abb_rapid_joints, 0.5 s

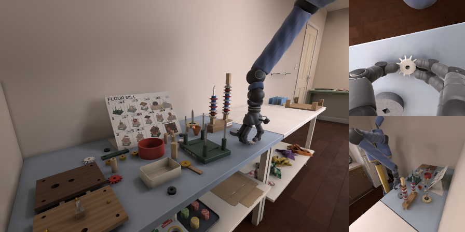R joints 73 124 -133 121 -34 -16 62, 35 -700 7, 0 1 -100, 98 21 0, 36, tips 0 -30 159, 15 28 160, -15 28 160. Torso joints 797. Base. Camera 608 9 376, -19 -95 -25, -98 20 -1
MoveAbsJ [72.7,124.1,-132.6,120.6,-34.0,-16.1,61.5], vmax, fine, tool0;
g_MoveTo 35.8;
Set_thumb [0.0,-30.5,158.8];
Set_index [15.2,27.7,159.6];
Set_middle [-15.2,28.0,159.7];
Set_torso [797.2];
Set_base [0.0,0.0,0.0];

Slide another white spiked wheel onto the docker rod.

MoveAbsJ [69.3,127.5,-125.0,123.4,-38.6,-13.9,62.6], vmax, fine, tool0;
g_MoveTo 20.8;
Set_thumb [0.0,-27.2,156.9];
Set_index [15.2,25.1,158.8];
Set_middle [-15.2,26.4,158.5];
Set_torso [795.5];
